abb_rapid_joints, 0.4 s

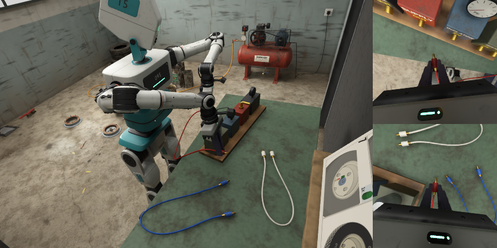R joints 119 26 -125 99 -77 60 59, 518 -123 127, 21 2 -98, 10 -100 0, 16. L joints 101 54 -103 135 -90 82 -77, 322 191 94, 3 1 -100, 37 -93 0, 16. Torso joints 396. Base. Camera 824 -806 853, -45 66 -60, 87 49 -11
T_ROB_R: MoveAbsJ [119.0,25.8,-125.0,98.6,-77.0,60.1,59.3], vmax, fine, tool0;
T_ROB_R: g_MoveTo 16.4;
T_ROB_L: MoveAbsJ [100.7,53.5,-103.3,135.0,-90.4,82.5,-77.5], vmax, fine, tool0;
T_ROB_L: g_MoveTo 16.4;
Set_torso [395.7];
Set_base [0.0,0.0,0.0];

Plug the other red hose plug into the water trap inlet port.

T_ROB_R: MoveAbsJ [124.8,20.9,-122.6,109.2,-75.6,61.9,81.8], vmax, fine, tool0;
T_ROB_R: g_MoveTo 0.0;
T_ROB_L: MoveAbsJ [99.9,65.8,-106.7,139.7,-99.9,81.2,-100.4], vmax, fine, tool0;
T_ROB_L: g_MoveTo 0.0;
Set_torso [396.7];
